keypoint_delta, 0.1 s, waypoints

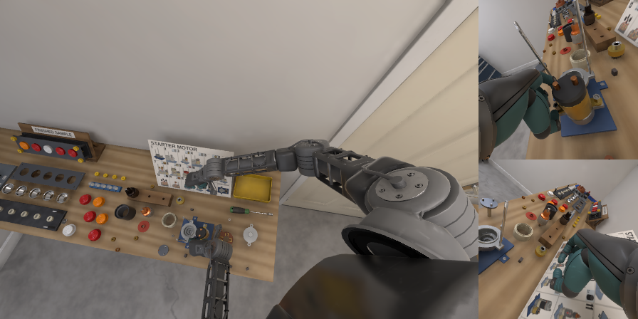R -198 854 258, 0 100 -1, -100 0 3, 5, tips 18 32 106, 18 62 108, 6 43 74, -10 40 66. L -181 961 23, -2 99 15, 99 0 10, 2, tips 10 -35 105, 26 -59 108, 7 -44 69, -10 -41 62. Base. Camera 1027, 0 90 43, 100 0 0

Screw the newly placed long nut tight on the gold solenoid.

R500500499496499500505499500t500500500i500500500m500500500r500500500 L500500500495500499504500500t510498499i494504499m500500499r500500500 B500500500
